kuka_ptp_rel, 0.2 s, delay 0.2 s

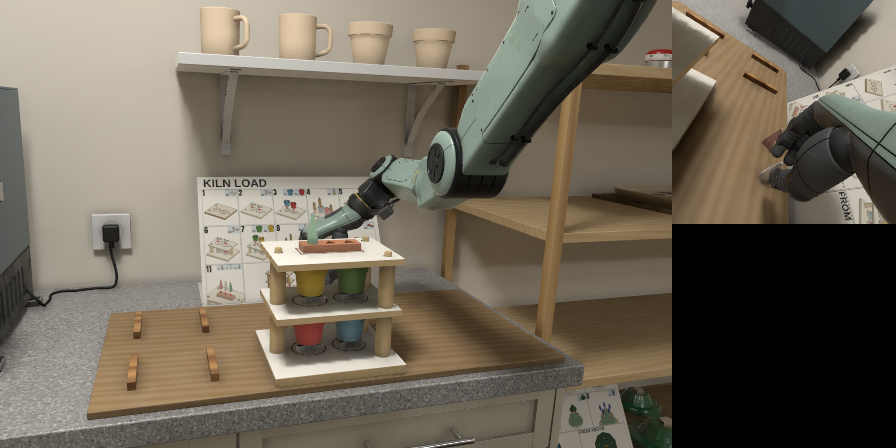R joints 35 42 44 41 -78 -84, 697 -256 76, 7 5 -100, 73 68 8, 15, tips 20 39 148, 31 73 150, 8 73 150, -14 48 80. Torso joints 825. Base. Camera -67 548 426, 65 -73 -20, -74 -67 4

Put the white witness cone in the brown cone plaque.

PTP_REL {A1 -0.01, A2 0.79, A3 -3.02, A4 0.43, A5 1.66, A6 -1.57}
GRIP(14.3)
